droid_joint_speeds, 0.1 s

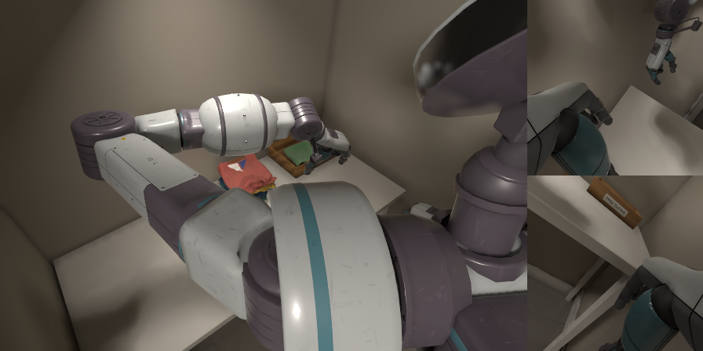R joints 0 39 -7 111 33 -42 -6, 539 -331 740, 20 -4 -98, 90 39 17, 38, tips 21 17 154, 21 98 155, 9 54 93. L joints 97 46 -96 122 61 -48 7, 592 17 1033, 24 8 -97, -31 95 0, 69, tips 21 3 153, 21 -118 155, 8 -54 93. Torso joints 540. Base. Camera -158 256 1701, 73 -4 -68, -7 -100 -2

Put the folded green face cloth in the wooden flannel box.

done
